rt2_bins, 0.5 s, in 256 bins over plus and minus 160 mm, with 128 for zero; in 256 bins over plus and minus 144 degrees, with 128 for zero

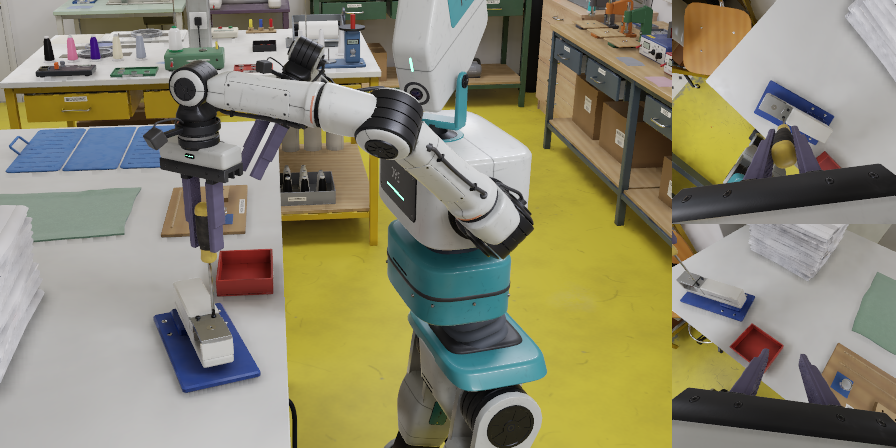R 389 -216 201, 52 16 -84, 29 -96 0, 55. L 523 160 218, 0 0 -100, 69 -72 0, 29. Base. Camera 646 1449 791, -23 -89 -39, -97 26 -1

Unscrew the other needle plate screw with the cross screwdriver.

0 128 128 128 128 128 128 145 128 129 128 128 128 168 235 128 128 128
